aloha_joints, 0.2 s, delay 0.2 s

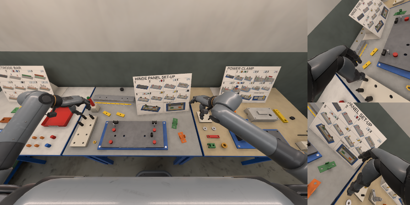R joints -4 65 -19 132 36 -59 34, 481 -264 190, 0 -1 -100, 97 26 0, 96, tips 17 -13 122, 29 106 123, 6 107 125, -18 107 121. L joints -12 56 13 113 76 -69 -28, 470 423 193, -1 -1 -100, -81 58 0, 31, tips 17 -23 124, 26 -71 125, 6 -70 124, -13 -40 66. Torso joints 817. Base. Head 0 52. Camera 125 0 715, 61 0 -79, 0 -100 0
[-0.215, 0.969, 0.231, 1.973, 1.329, -1.206, -0.497, 0.33, 0.017, -0.023, 0.124, 0.026, -0.071, 0.125, 0.006, -0.070, 0.124, -0.013, -0.040, 0.066, -0.077, 1.134, -0.331, 2.300, 0.636, -1.029, 0.594, 1.00, 0.017, -0.013, 0.122, 0.029, 0.106, 0.123, 0.006, 0.107, 0.125, -0.018, 0.107, 0.121, 0.817, 0.000, 0.000, 0.000, 0.000, 0.909]

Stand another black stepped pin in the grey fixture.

[-0.125, 1.014, 0.280, 1.627, 1.495, -1.287, -0.859, 0.32, 0.016, -0.023, 0.124, 0.026, -0.071, 0.125, 0.006, -0.070, 0.124, -0.013, -0.040, 0.066, -0.076, 1.134, -0.332, 2.299, 0.636, -1.030, 0.594, 1.00, 0.017, -0.013, 0.122, 0.029, 0.106, 0.124, 0.006, 0.107, 0.125, -0.018, 0.107, 0.121, 0.817, 0.000, 0.000, 0.000, 0.000, 0.908]
